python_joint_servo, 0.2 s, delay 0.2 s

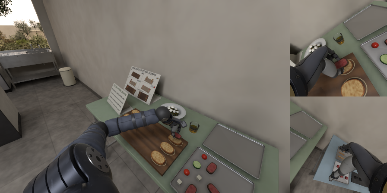R joints 100 65 -77 121 -106 86 -125, 501 -261 313, 0 0 -100, 100 0 0, 96, tips 15 -12 123, 21 106 124, 4 106 125, -13 107 122, -28 104 102. L joints 26 55 -27 108 44 -68 41, 551 321 80, 1 -14 -99, -99 -11 0, 17, tips 15 -25 124, 15 -68 125, 7 -45 63, -10 -42 57, -22 -41 52. Torso joints 734. Base. Camera 107 70 620, 54 67 -51, 78 -63 0
right.servo_j([1.739, 1.136, -1.342, 2.103, -1.844, 1.494, -2.187])
right.gripper.move(0.096)
right.move_thumb(0.015, -0.012, 0.123)
right.move_index(0.021, 0.106, 0.124)
right.move_middle(0.004, 0.106, 0.125)
right.move_ring(-0.013, 0.107, 0.122)
right.move_little(-0.028, 0.104, 0.102)
left.servo_j([0.450, 0.966, -0.470, 1.881, 0.772, -1.189, 0.716])
left.gripper.move(0.017)
left.move_thumb(0.015, -0.025, 0.124)
left.move_index(0.015, -0.068, 0.125)
left.move_middle(0.007, -0.045, 0.063)
left.move_ring(-0.010, -0.042, 0.057)
left.move_little(-0.022, -0.041, 0.052)
torso.move(0.734)
base.move(0.000, 0.000, 0.000)

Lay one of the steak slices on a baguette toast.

left.servo_j([0.418, 0.958, -0.477, 1.863, 0.747, -1.149, 0.715])
left.gripper.move(0.002)
left.move_thumb(0.015, -0.032, 0.122)
left.move_index(0.016, -0.062, 0.124)
left.move_little(-0.021, -0.041, 0.052)
